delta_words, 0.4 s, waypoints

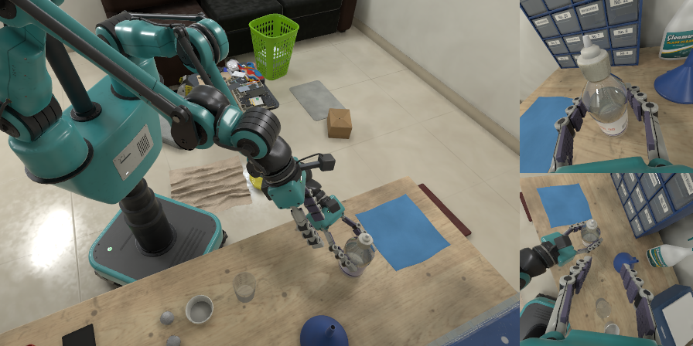R 118 586 338, 48 86 -18, -15 -12 -98, 57. L 255 763 358, 62 39 -69, -74 0 -67, 66. Camera 1679, 0 77 63, 100 0 0

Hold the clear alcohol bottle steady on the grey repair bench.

R right 36 down 14 away 22 tipaway 4 ccw 3 tipleft 12 L left 50 down 3 away 19 tipaway 1 close 6
